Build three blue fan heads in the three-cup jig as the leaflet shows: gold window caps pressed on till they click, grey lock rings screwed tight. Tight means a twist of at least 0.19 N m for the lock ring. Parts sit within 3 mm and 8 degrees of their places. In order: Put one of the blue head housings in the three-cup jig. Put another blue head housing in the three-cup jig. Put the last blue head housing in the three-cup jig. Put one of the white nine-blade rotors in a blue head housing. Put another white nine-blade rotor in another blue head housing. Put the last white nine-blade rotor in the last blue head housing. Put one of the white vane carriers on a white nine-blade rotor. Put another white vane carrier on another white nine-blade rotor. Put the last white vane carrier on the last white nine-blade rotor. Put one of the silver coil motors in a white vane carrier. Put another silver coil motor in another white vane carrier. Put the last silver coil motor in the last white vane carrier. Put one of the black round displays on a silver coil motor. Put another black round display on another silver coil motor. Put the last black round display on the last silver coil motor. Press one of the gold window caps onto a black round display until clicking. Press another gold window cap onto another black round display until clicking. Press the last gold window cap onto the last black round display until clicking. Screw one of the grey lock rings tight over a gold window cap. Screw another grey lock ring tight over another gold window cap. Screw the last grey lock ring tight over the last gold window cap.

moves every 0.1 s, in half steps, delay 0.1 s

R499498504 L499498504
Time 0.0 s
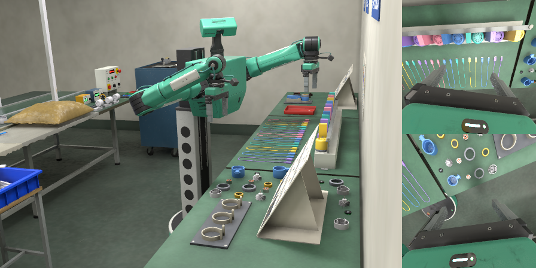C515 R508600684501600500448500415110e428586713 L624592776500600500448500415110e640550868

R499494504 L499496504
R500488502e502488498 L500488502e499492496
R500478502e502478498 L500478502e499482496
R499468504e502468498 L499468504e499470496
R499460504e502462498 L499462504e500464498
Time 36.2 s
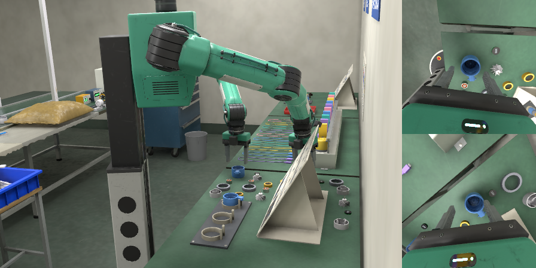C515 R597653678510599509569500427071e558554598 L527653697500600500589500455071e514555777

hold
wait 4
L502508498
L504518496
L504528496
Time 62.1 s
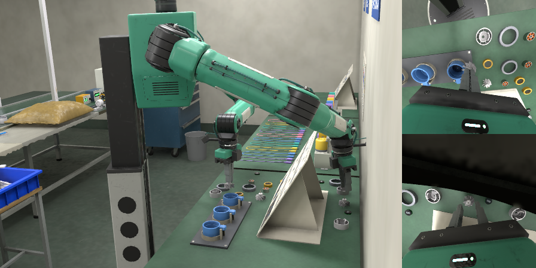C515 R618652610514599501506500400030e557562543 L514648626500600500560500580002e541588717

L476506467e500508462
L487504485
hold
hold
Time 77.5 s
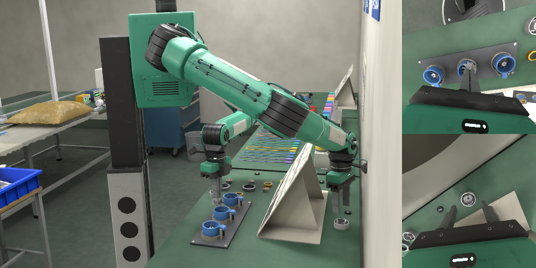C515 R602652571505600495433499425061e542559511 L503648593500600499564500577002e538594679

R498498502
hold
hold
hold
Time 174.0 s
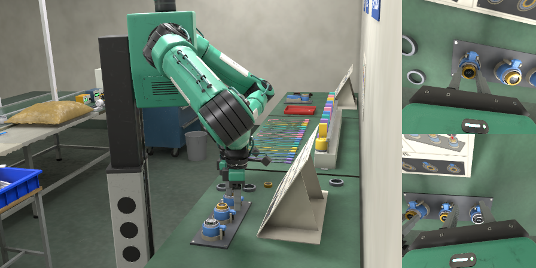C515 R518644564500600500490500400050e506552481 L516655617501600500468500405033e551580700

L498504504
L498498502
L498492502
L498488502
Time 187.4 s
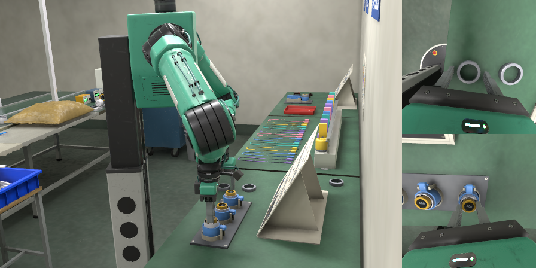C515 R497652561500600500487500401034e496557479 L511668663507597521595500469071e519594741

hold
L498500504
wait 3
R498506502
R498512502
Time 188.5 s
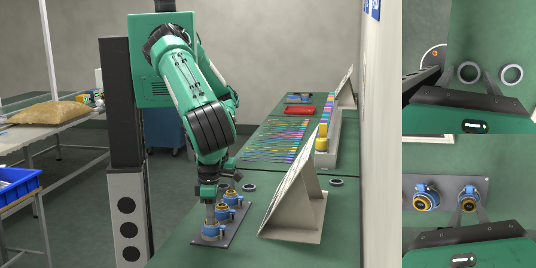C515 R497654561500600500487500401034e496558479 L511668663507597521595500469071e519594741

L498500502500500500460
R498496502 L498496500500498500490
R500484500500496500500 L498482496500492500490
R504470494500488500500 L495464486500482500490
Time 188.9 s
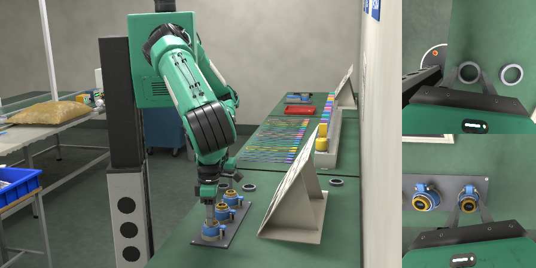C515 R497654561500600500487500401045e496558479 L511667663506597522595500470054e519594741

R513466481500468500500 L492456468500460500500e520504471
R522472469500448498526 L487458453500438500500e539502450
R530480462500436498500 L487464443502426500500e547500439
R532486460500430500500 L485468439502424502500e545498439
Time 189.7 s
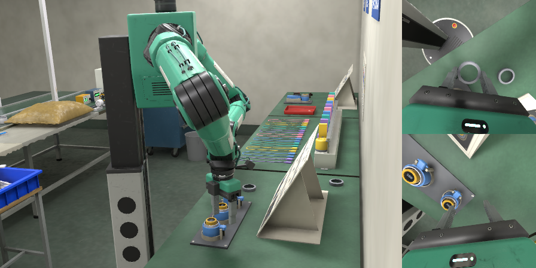C515 R507646548500600500561500421071e492541473 L506653642487597519583500555054e529595724

R530494458500430500500 L487474437500424500500e484524463
R530494460500432500500 L488476435500424500500e484524463
R528494462500436498500e474482493 L490478432500422500500e490520462
R524494469500444498500 L492482432500424500500e480524463
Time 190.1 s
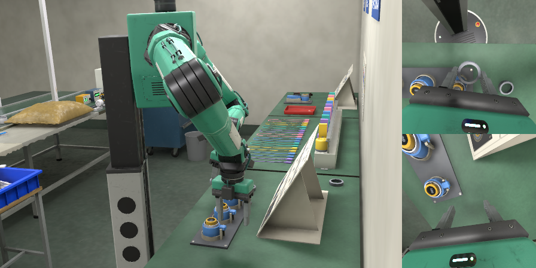C515 R514644538500600500594500465071e487533470 L504647627479597508535500594054e526601714

R517496477500458500500 L492486432500424500500
R511496485500472500500 L494490430500424500500e470526460
R504496494498486500500 L498492430500422498500e484516459
R502498498 L500494428500422498500e474520455
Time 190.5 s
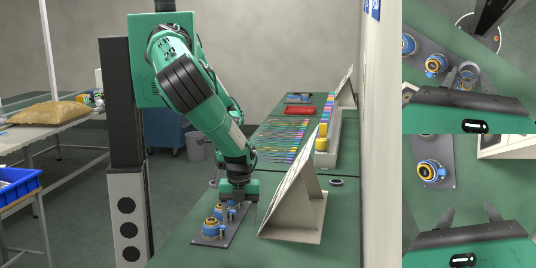C515 R517644534500600500599500487071e485531470 L503645612478597496480499598054e521606705

L500496428498424500500e473520453
L500498430500424500500e479516453
L502500430500424500500e467518450
L502504430500424500500e449524447
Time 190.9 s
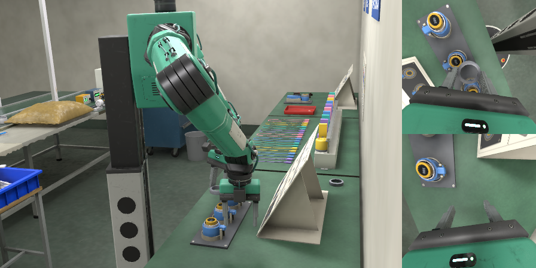C515 R518644534500600500599500487071e485531470 L504645596484598485431499573054e515610695

L500510434498428500500e443524449
L501514442498436498500
L502516458500452498500
L500514472500468500500
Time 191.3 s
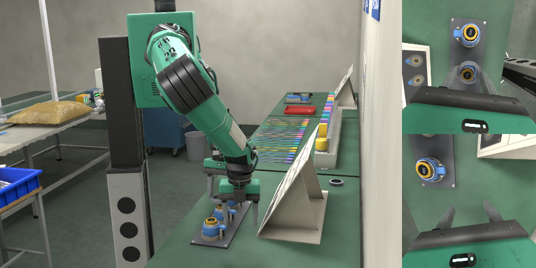C515 R517644534500600500599500487071e485531470 L504648584492598479406500535054e504614686

L499508488500482500500
hold
L500498502
hold
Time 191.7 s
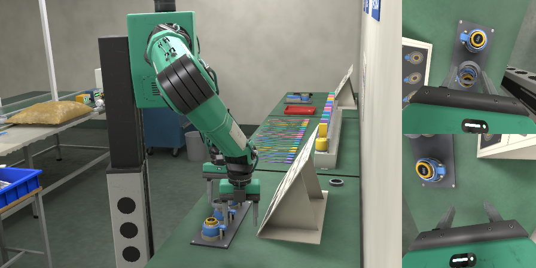C515 R517644534500600500599500487071e485531470 L504649582494598479404500527054e501615685

hold
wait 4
L501498516498500498500
L504500530
L504502536
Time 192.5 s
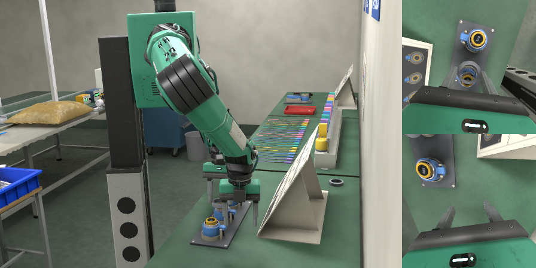C515 R517644534500600500599500487071e485531470 L505649584494597478404501527054e502615688

L504502532
L503504524
L501508514
L498514508
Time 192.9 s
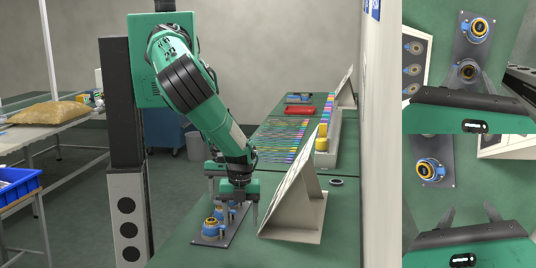C515 R517644534500600500599500487071e485531470 L506650589494597478404501527054e502615692

L498522504
L498524502
L498522502
L498512502
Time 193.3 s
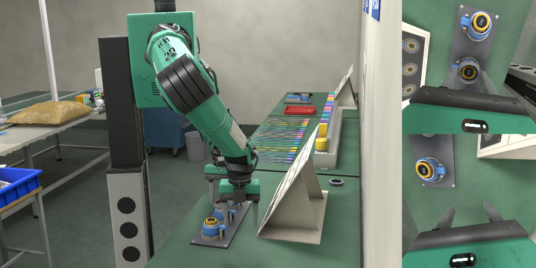C515 R517644534500600500599500487071e485531470 L506654590494597478404501527054e501616693

hold
hold
hold
hold
L498498500498528500500
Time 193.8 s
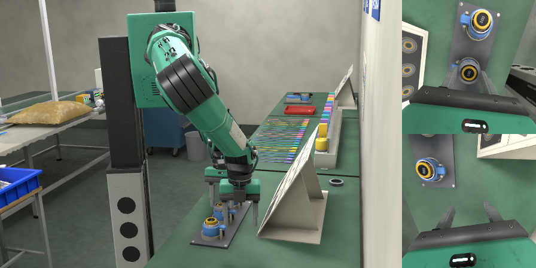C515 R517644534500600500599500487071e485531470 L506656590494597478404501527054e500616694

L498500500498560500500
R498498502 L498500502500590500500
L498500502500608498500
L498500502500616498500
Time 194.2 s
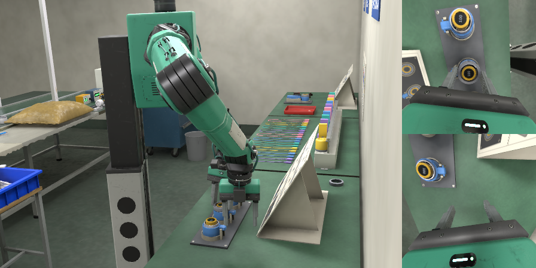C515 R517644534500600500599500487071e485531470 L506656590485597483427500569054e510612692

L498500502500618500500
L496500502498618500500
L496500502498618500500
L496500502498618498500
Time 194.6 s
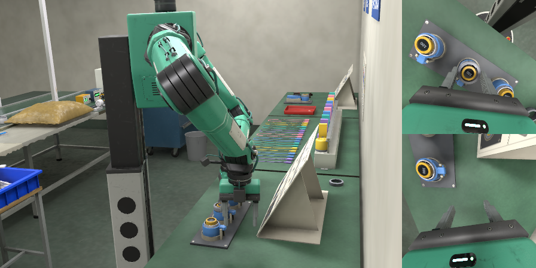C515 R517644534500600500599500487071e485531470 L506656590477597501503500600054e527602683

L498502502498618498500
L498502502498618500500
L498502502498618500500
L498502504498618500500
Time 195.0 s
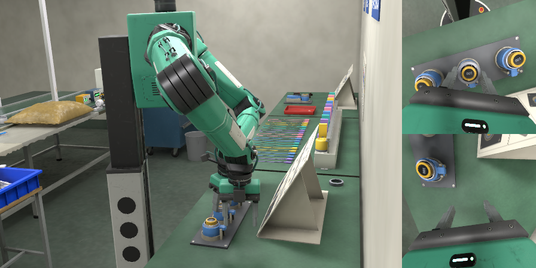C515 R517644534500600500599500487071e485531470 L506656590488597519584500554054e540588667

L496502504498618500500
L496502504498618500500e518458457
L496502504498618502500e505480474
L498502504500618502500e496502492
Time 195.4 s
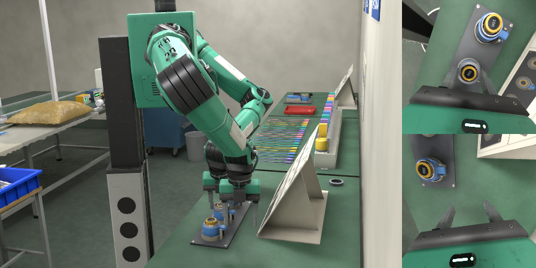C515 R517644534500600500599500487071e485531470 L506655590507597522596500472054e544580658

L496502504500618502500e494512506
L496502504500618502500e501506512
L496502504500618502500e511492513
L496502504500618502500e515492519
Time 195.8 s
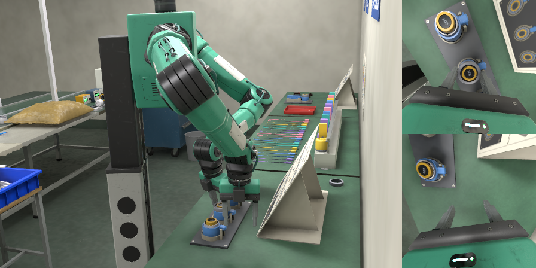C515 R517644534500600500599500487071e485531470 L506655590520597512551500414054e543581659

L496502504500618502500e517492525
L496502504500618502500e525480523
L496502504500618500500e528478527
L496502504500618500500e528476529
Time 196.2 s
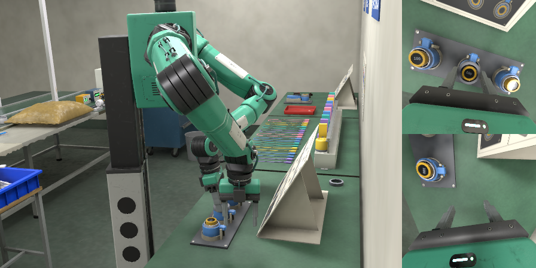C515 R517644534500600500599500487071e485531470 L506656589521597490459500409054e549576665

L496502504500618500500e529470526
L496502504500618500500
L494502506502618500500e539422484
L494504506502618500500
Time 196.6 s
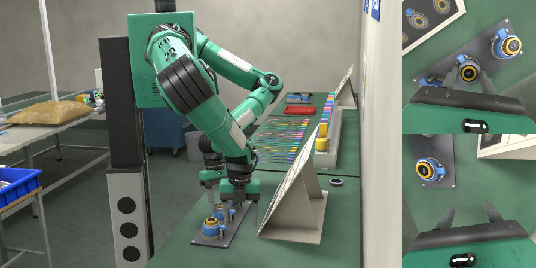C515 R517644534500600500599500487071e485531470 L506656589510597478408501461054e555569668

L494504506502614500500e526412459
L496502506500598500500e515448479
L496502506500578500500e506490506
L496502506500546500500
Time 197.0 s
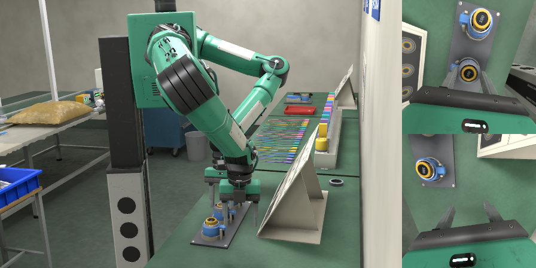C515 R517644534500600500599500487071e485531470 L506656589493597478406501534055e560553662

L494502504500522500490e498504500
L494502500500508500490
L492502500500504502490
L492502500500502502500
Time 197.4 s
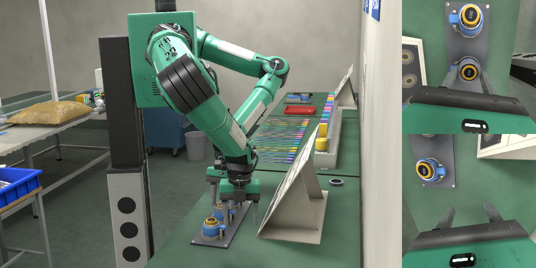C515 R517644534500600500599500487071e485531470 L507656590491597479411501546055e561554664

hold
hold
L492502500500518502500
L492502500500530502500
L492500500500526500500
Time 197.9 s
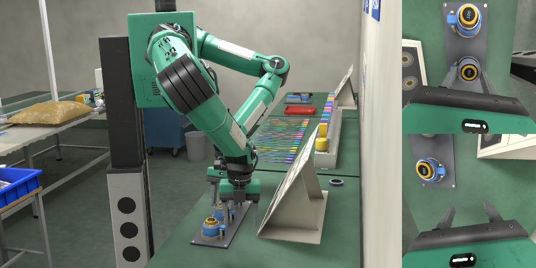C515 R517644534500600500599500487071e485531470 L507656590489597481415501552056e561553663

L492500500498512500500
hold
hold
L494500502500502502511
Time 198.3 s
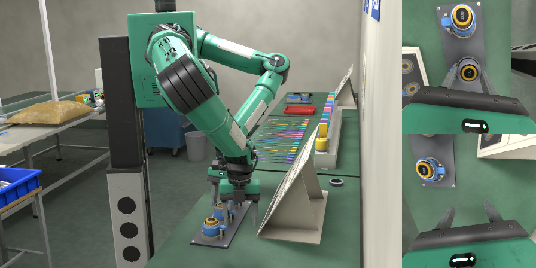C515 R517644534500600500599500487071e485531470 L507656590488597481419501558055e561551661

hold
hold
hold
L496494500
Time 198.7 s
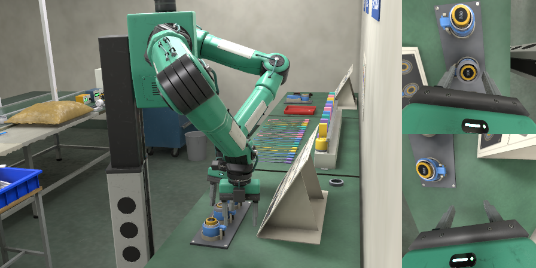C515 R517644534500600500599500487071e485531470 L506656590487597481419500559066e561551661

L496478502
L496464502500496500500
L500464504500476498500
L502472506502454498505
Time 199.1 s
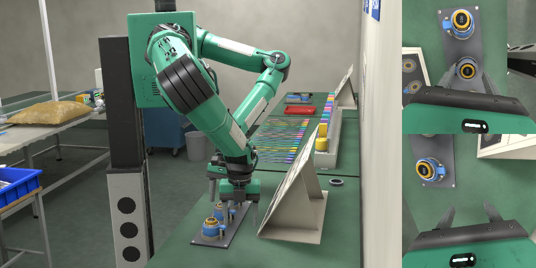C515 R517644534500600500599500487071e485531470 L506651590487597481418500557066e562548661

L504478508502438500500
L504478508502430500500
L507480514502426500500
R498498504500498500500 L511480519504424500500
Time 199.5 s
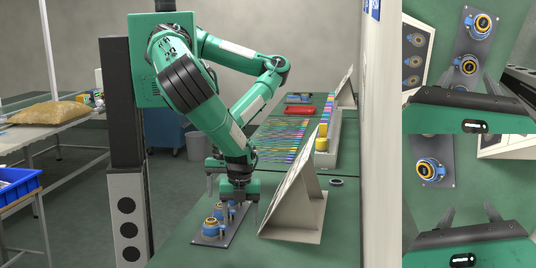C515 R517644534500600500599500487071e485531470 L507647591497598479401500515071e562553667

R501500522500494500500 L518482527504424500500
R507500546500490500500 L526484537504424500500
R512502577500484500500 L539486554506424502500e498530564
R518502601500480500500 L550486569506426504500e500522580
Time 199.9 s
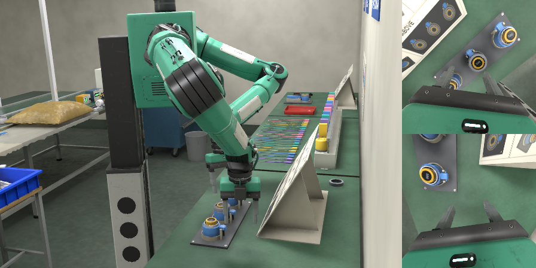C515 R519644542500600500600500494071e494536472 L513643599508598484411500454071e561562680

R520502615500476498500 L561492581506434504500e503510594
R518502617500476498500 L567494590506442504500
R516502617500476500500 L567498592506448506500
R518502615502476500500 L567498592506452506500
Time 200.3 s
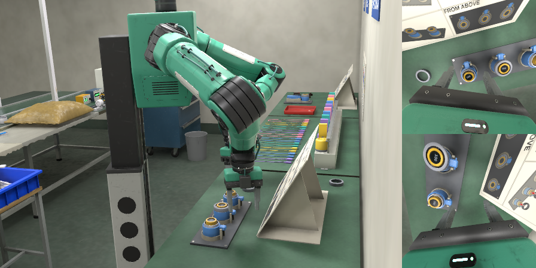C515 R523645566500600500599500511071e517549485 L527642617510599493440500420071e562562701

R518504615502474500500e603548592 L569498592504456506500
R518504617500474500500 L569498590504458506500
R520502617500476500500 L569500590502458508500
R518502617500476500500 L569500592502458508500
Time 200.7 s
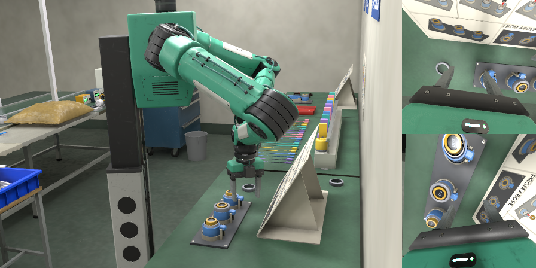C515 R528646591500600500596500529071e537559505 L542642636506600498467500405071e559558723

R518504615500474500500 L569500592502458506500
R518506615502474500500 L567500588502458506500
R518508609502476498500e552518611 L569500588502458508500
R516510605502478498500 L571502586500456508500
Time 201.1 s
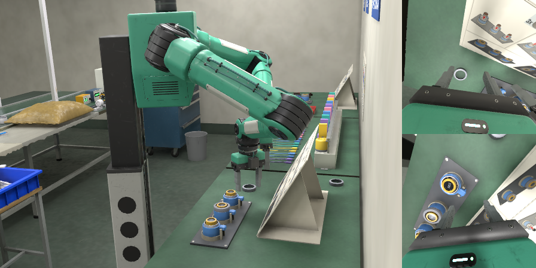C515 R532648612500600500590500544071e547564523 L555642653502600500494500400071e555554737

R514514601500478500500 L575504582500456506500
R510522600500478500500 L578506576498456506500
R510530600502478500500 L587512559498454506500
R508534602502478500500 L597520545498454506500
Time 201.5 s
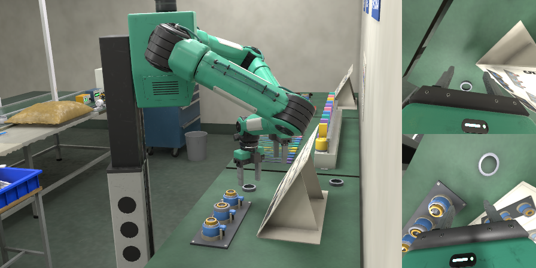C515 R535652633500600500581500558071e554568545 L571643670496600499526500403071e548550750

R507534598502478498500 L604528526498454506500
R505532588502480498500 L605530514498454506500
R504524566500484498500 L606532504498452504500
R502516544500490500500e497504550 L606532494498452502500
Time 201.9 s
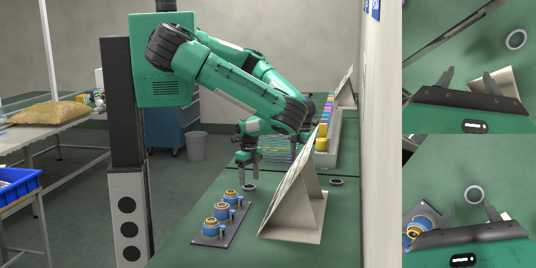C515 R537660654500600500571500570071e554573570 L596650676492600495560501420071e549554745

R501506520502494500500 L601534476502448498500
R498500506 L596534459506446494500
L585530443510450491500
L567526440512456491500
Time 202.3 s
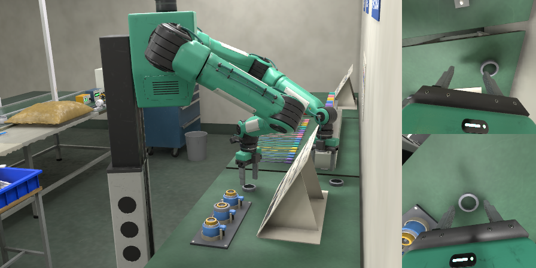C515 R537661657500600500569500572071e554573573 L616657670496600495585501448071e556560728

L547518449510468493500
L530510464508478494500
L515502481
L504500492502496498500
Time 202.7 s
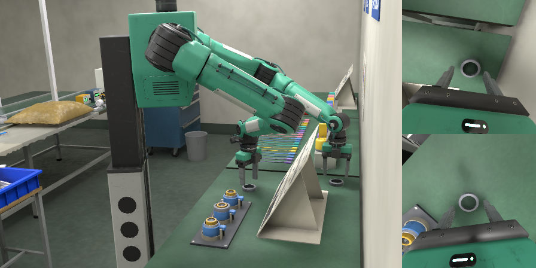C515 R537661657500600500569500572071e554573573 L624660662499600500593501464071e559563715

hold
hold
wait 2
R500498496 L498496498
R500500494
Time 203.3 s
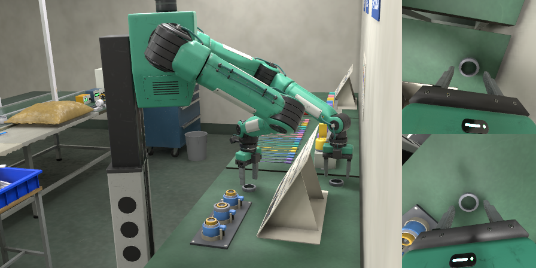C515 R537661657500600500569500572071e554573573 L624661662499600500593501464071e559563714

L498496498
hold
L498496498
hold
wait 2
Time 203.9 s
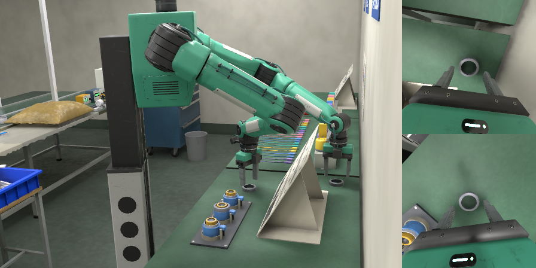C515 R537661657500600500569500572071e554573572 L624660662499600500593501464071e559563714

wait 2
R498506500
R498514500
R496522500
R496526498
R498522498
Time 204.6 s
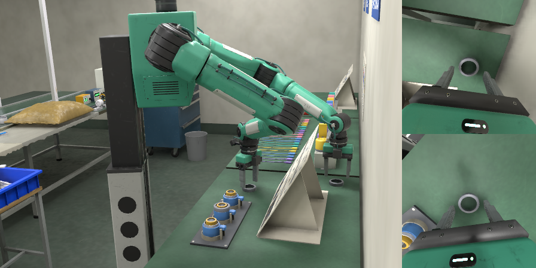C515 R537664657500600500569500572071e553575573 L624660662499600500593501464071e559563714

R498516498
R498508500500498498500
hold
R498498498500500500500
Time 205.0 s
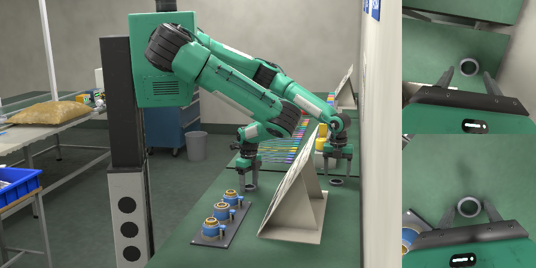C515 R537668657500600500569500573071e552577574 L624660662499600500593501464071e559563714

hold
hold
hold
R500498500500500500460
R500498500500500500460
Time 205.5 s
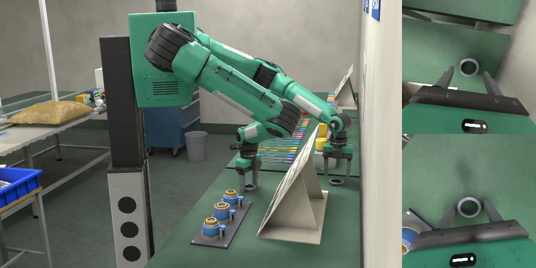C515 R537667657500600500569500573070e552577574 L624660662499600500593501464071e559563714

R498498498500500500460
R498498498500500500490
R498490496500498498490
R495472490500494498490
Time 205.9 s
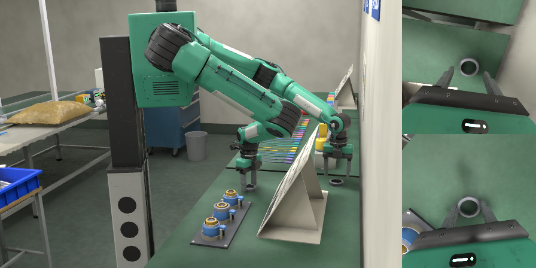C515 R537667657500600500568500573055e552576573 L624660662499600500593501464071e559563714

R488454471500482500500
R477444441500464502500
R467444418500450502500e533442436
R463448406500444500500e530436432
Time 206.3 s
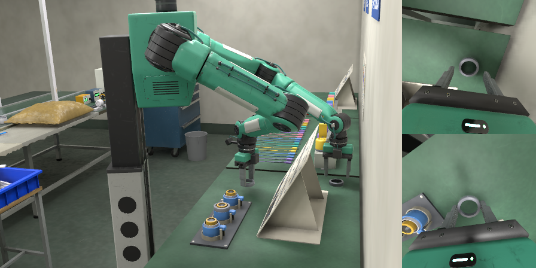C515 R534658649500600500554500584055e555571568 L624660662499600500593501464071e559563714

R463454404500442500500e526436432
R463458406500442502500
R463466410500444502500
R465476412500446500500
